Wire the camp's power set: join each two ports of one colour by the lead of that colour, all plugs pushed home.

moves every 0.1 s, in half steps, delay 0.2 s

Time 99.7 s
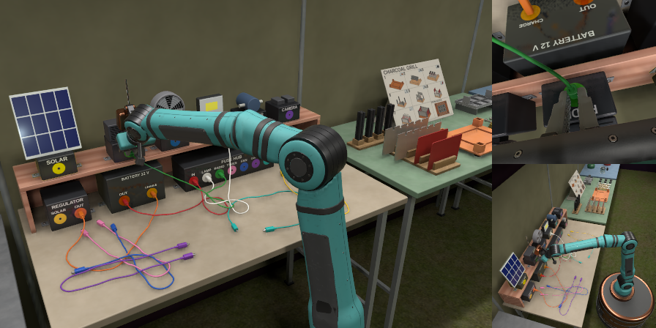C527 R406655580461568562415500447012

hold
hold
hold
R504498498500500500516
hold
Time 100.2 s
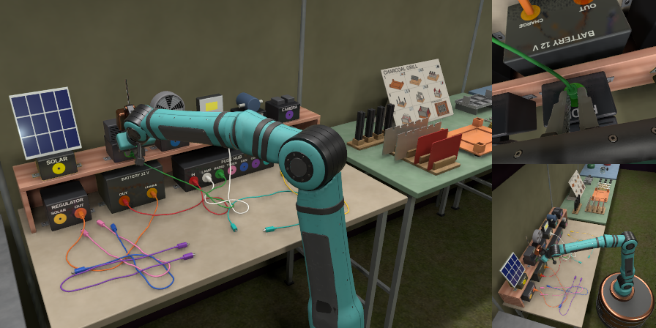C527 R406655580461568562415500447012

hold
hold
hold
R507490493
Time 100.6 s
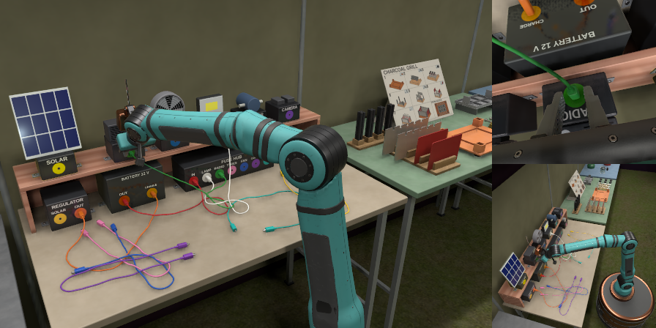C527 R407655580462568562415500447028

R513482482
R528474466500498500500
R548468452500494500506
R570470445500490500500
R588482444500484500500
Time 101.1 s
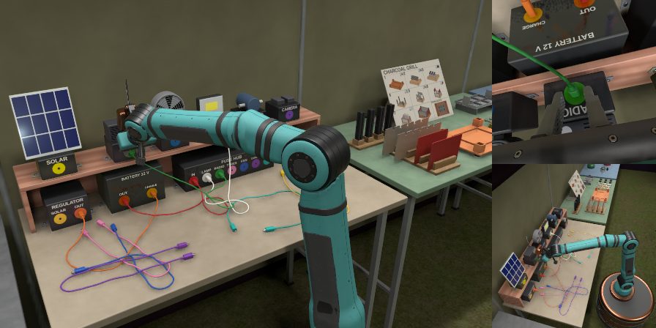C527 R410652576461568562416500446034

R602498450500478500500
R611510455499474502500
R618518458497470500500
R624526461498468499500
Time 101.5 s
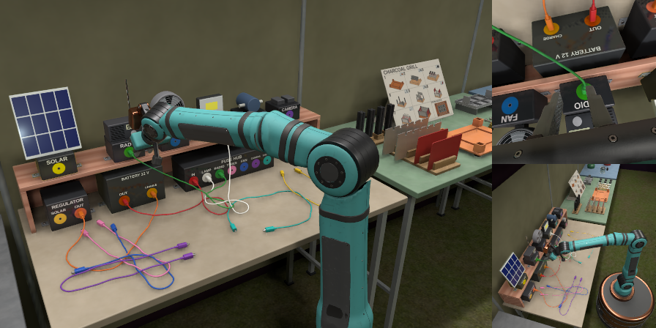C527 R424651568455568558421500439034

R627530465500466500500
R628534466500466500500
R630534467500466500500
R628534466500464500500
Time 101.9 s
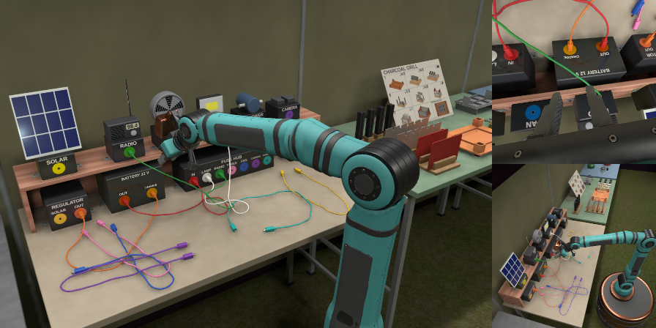C527 R447656561444568547436500423034

R629534465500464500500
R627534467500464500500
R628534465500464500500
R627534466500464500500
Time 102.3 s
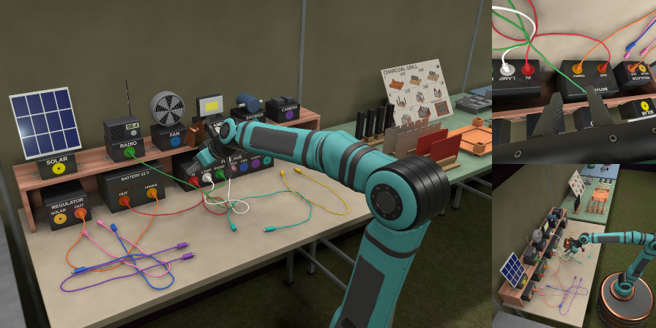C527 R466662556436568536451499413034

R628536466499464498500
R628536465499464498500
R630536465499464498500
R631536464499464498500
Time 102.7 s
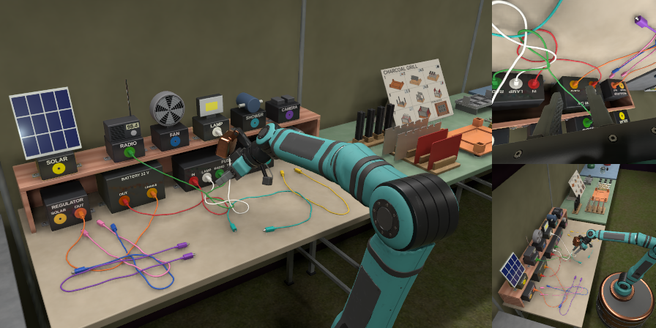C527 R488668551430568522470499405034

R630538465500464498500
R628542465500464498500
R621552466500466498500
R612560465500466498500
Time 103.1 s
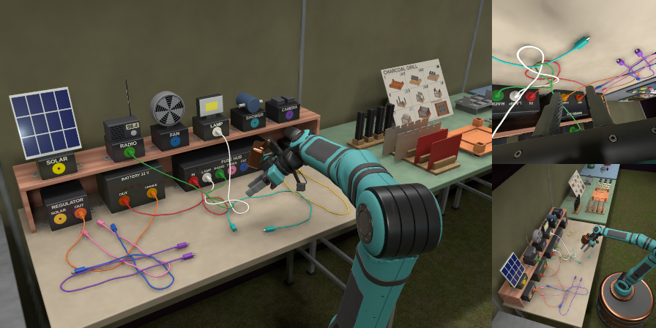C527 R510674545427568508490500401034

R585562472498472498500
R550556481
R521540489498490498500
hold
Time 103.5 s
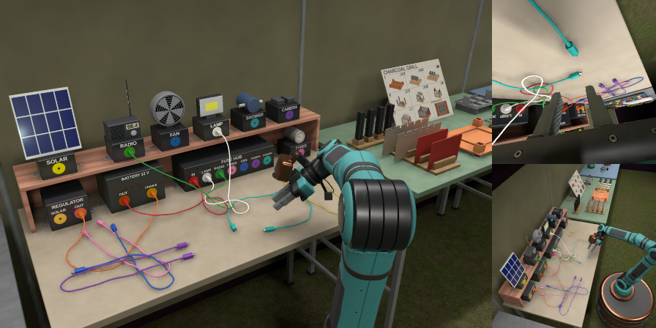C527 R527684540426567495507501400034

hold
hold
hold
hold
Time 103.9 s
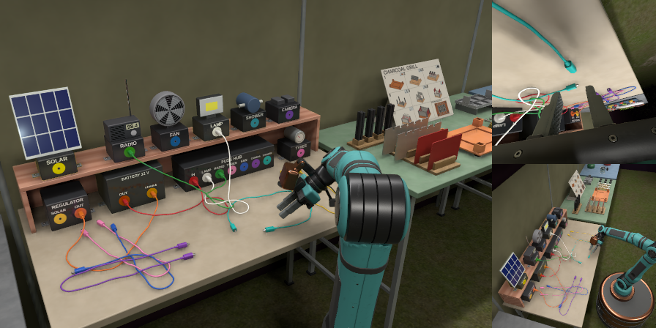C527 R529688540427568492510500401034

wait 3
R494504497500496500500
R486512497500490500500
R474526495500482500500
R464538496500474502500
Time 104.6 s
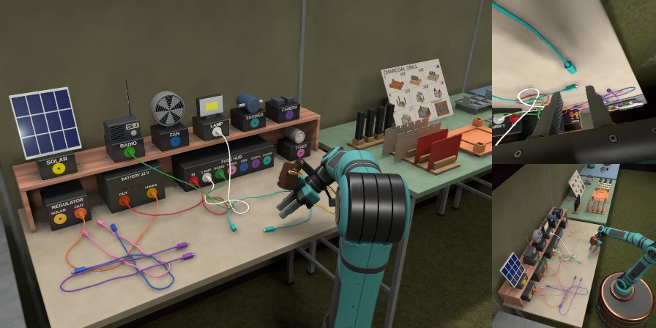C527 R528689539427568491512500401034

R462550494500472502500
R467556494500476502500
R479550495500484502500
R488540497
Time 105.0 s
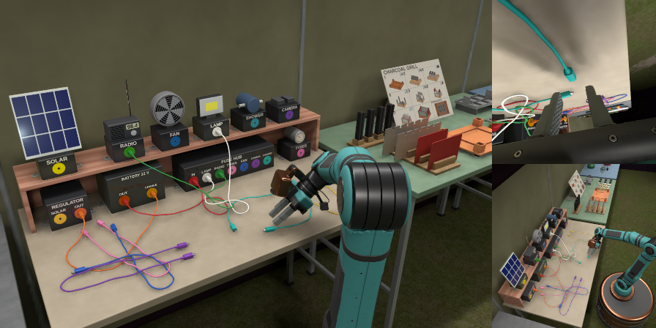C527 R522697539429567480527500404034

R497524497
R499510497
hold
R501498498501500498466
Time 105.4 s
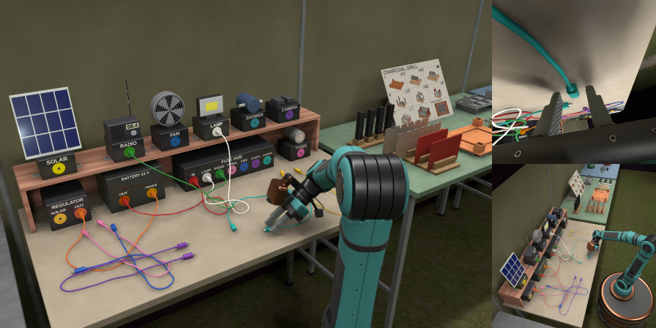C527 R520702539429567477530500405034

hold
hold
hold
hold
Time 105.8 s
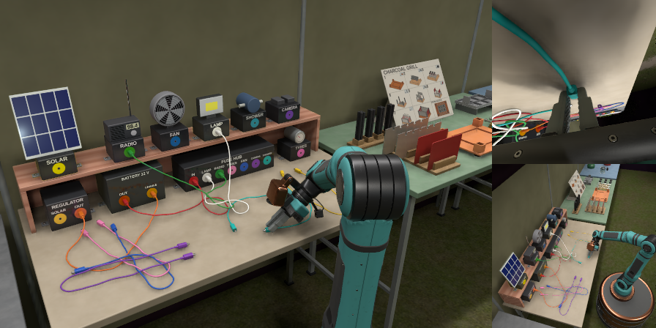C527 R520702539430567478530500405012

hold
R500482500
R501464498
R509436499
R520416498499504502500
R534400498499506502500
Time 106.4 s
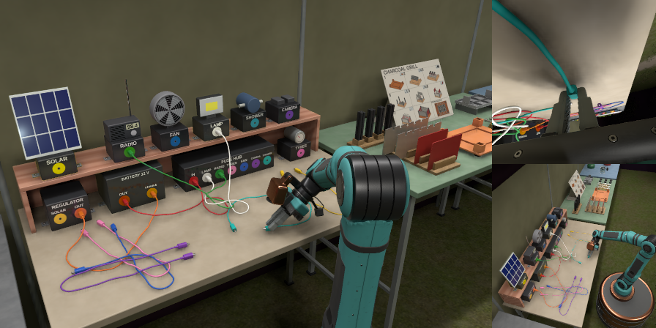C527 R521698539430568478530500405012

R547396498500510500500
R557394498500512500500
R565394498500514500500
R573392498500514500500
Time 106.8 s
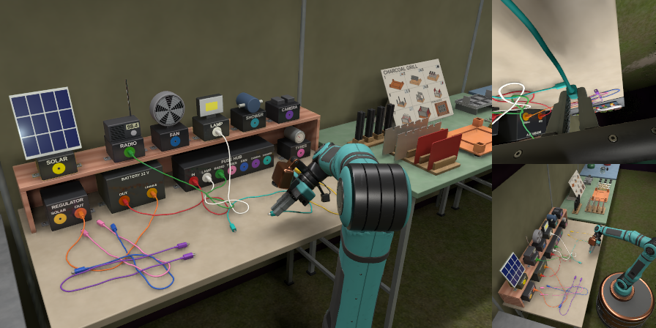C527 R528681539428567481525500403012

R579390498500514500500
R582390499500516500500
R586388498500518500500
R589388499500518498500
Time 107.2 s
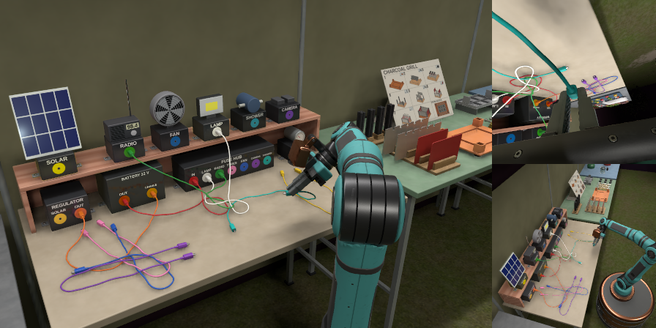C527 R540662539427567488517500401012

R591388501500518498500
R592388506500520500500
R591388512500522500500
R591390517500526500500
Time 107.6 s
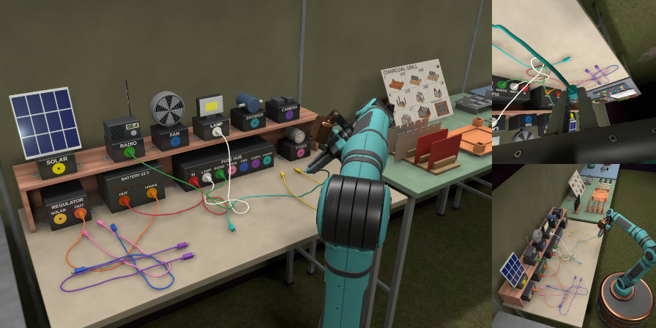C527 R554646539426567495507500400012

R592392524500528500500
R591396538500534500500
R587404555500538500500
R572426575500544498500
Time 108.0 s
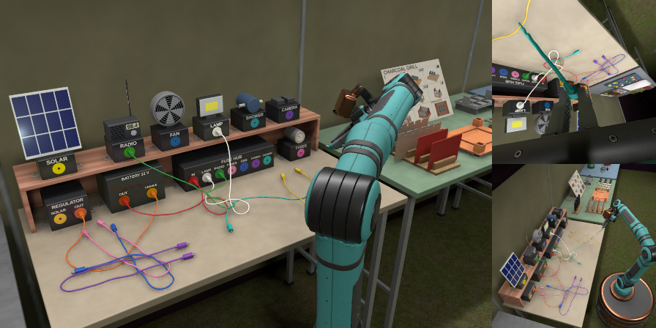C527 R571625543427567508489500401012

R552456593500548498500
R521496608500548500500
R497528618500546500500
R473556618502542499500
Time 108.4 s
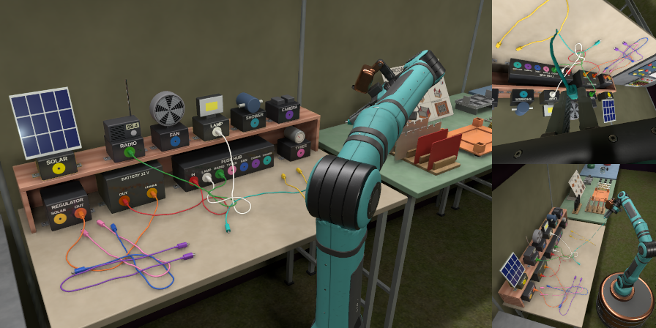C527 R581616555431568523467499405012

R457574612502538499500
R447584604502534499500
R442590598502530499500
R439594592502526499500
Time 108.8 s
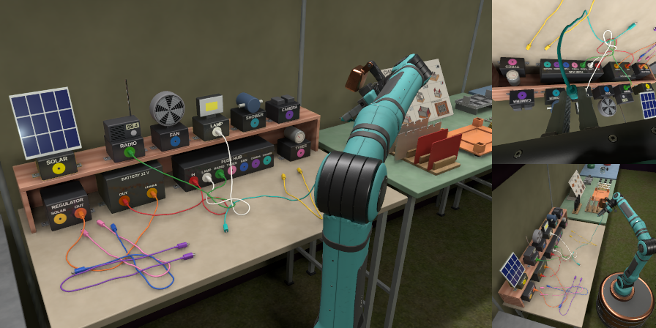C527 R577625575438568539446499416012

R435598587502524499500
R434600584502522499500
R432600581503520500500
R431600579503518500500
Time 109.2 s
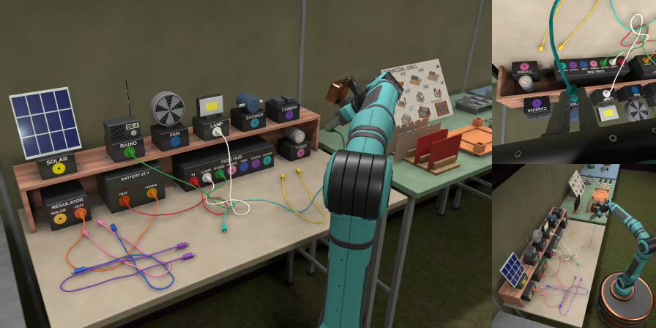C527 R565643592446569548433499426012

R429602576500518500500
R428602575500518500500
R427600574500516500500
R429598574501514499500
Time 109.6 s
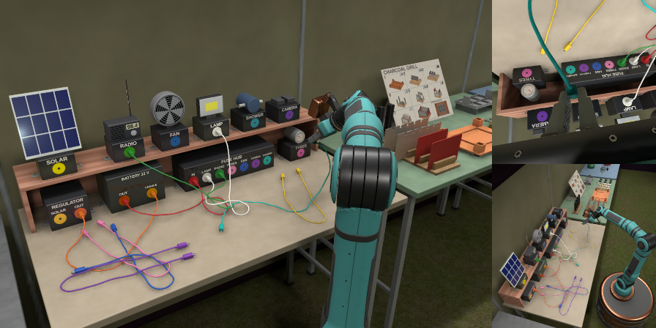C527 R556658604451569553426499433012

R432594571501514498500
R433590569501514498500
R434584568500512500500
R437578568502510501500
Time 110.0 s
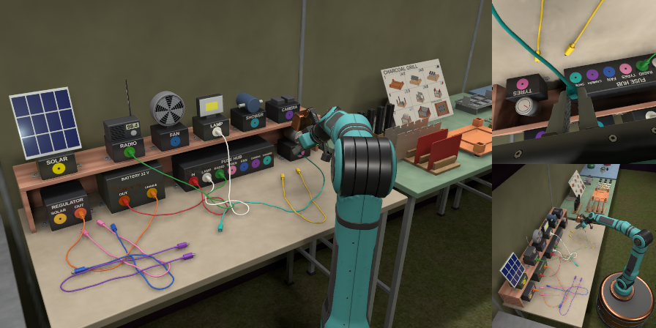C527 R544674617456569558421500439012

R441570566502510501500
R445562564502508501500
R449550565500506500500
R458536556
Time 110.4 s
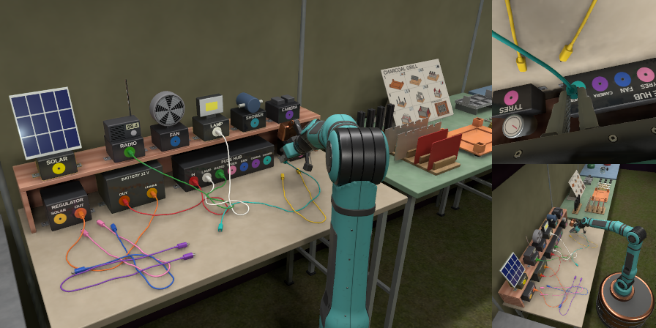C527 R533689630460569561416500445012

R469524544
R481510526
hold
hold
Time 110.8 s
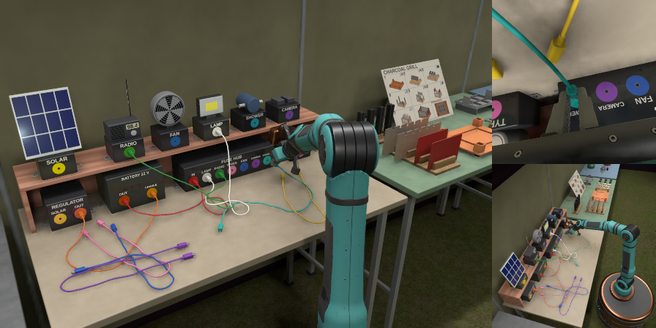C527 R527694638461569561416500446012

hold
hold
R496498507502502501500
R491498513
R488498519
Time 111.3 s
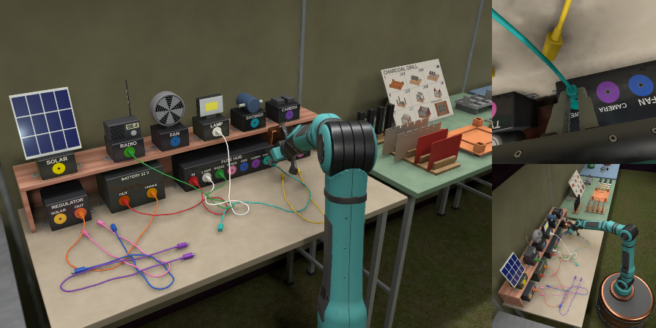C527 R527694639461569561416500446012

R487496520
R487496520503500499500
R484498521
R483500523506500501500
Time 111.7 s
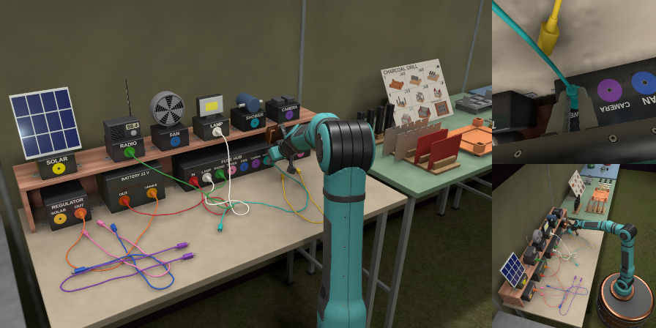C527 R525694642461568562415500447012

R483502527507502504500
R485502524
R485502524507500504500
hold
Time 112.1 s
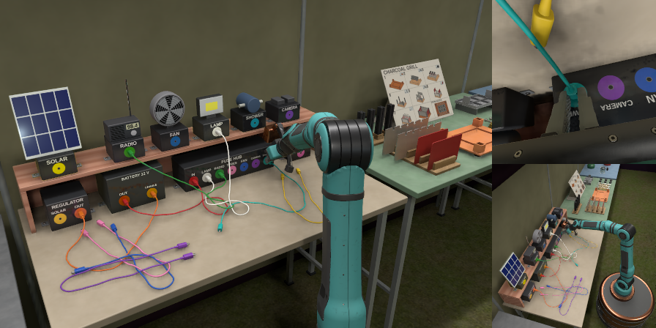C527 R523694644461568562415500447012

R486502522
R491502514504502500500
R496500507503502499500
R500498500501500498500
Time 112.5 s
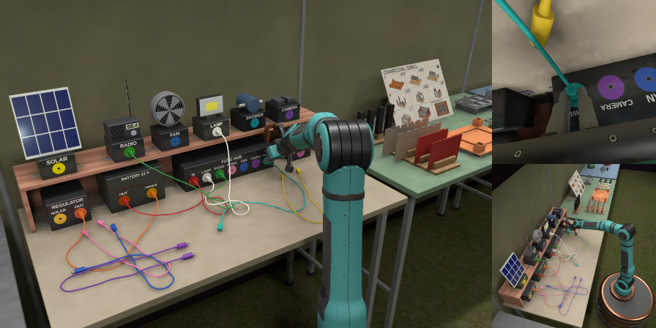C527 R523694644461568562415500447012

R500498496
R500498496500500500500
hold
hold
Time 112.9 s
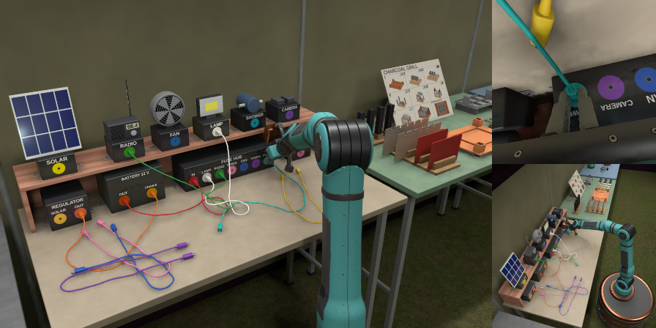C527 R523694644461568562415500447012

hold
R499498497498500499516
hold
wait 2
R504492493
